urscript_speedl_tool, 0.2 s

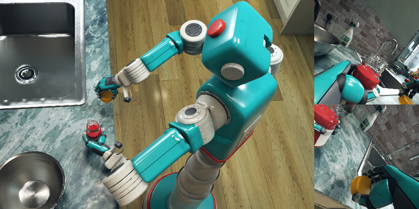R -77 958 599, -9 100 -3, -99 -9 9, 33, tips 9 8 82, 16 50 83, 3 53 83, -8 49 81, -18 46 72. L -106 950 479, -15 0 99, 99 2 15, 24, tips 10 -11 81, 14 -47 82, 2 -44 82, -8 -46 79, -18 -53 72. Camera 1046, 8 85 51, 100 -9 0

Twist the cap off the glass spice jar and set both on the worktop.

speedl(in_tool([0.037, 0.046, 0.158, -0.06, 0.02, 0.07]), a=5) # right
rq_move(181) # right
set_thumb([0.000, 0.000, 0.000]) # right
set_index([0.000, 0.000, 0.000]) # right
set_middle([0.000, 0.000, 0.000]) # right
set_ring([0.000, 0.000, 0.000]) # right
set_little([0.000, 0.000, 0.000]) # right
speedl(in_tool([-0.086, -0.082, -0.070, 0.41, -0.01, -0.01]), a=5) # left
rq_move(218) # left
set_thumb([0.000, 0.000, 0.000]) # left
set_index([0.000, 0.000, 0.000]) # left
set_middle([0.000, 0.000, 0.000]) # left
set_ring([0.000, 0.000, 0.000]) # left
set_little([0.000, 0.000, 0.000]) # left
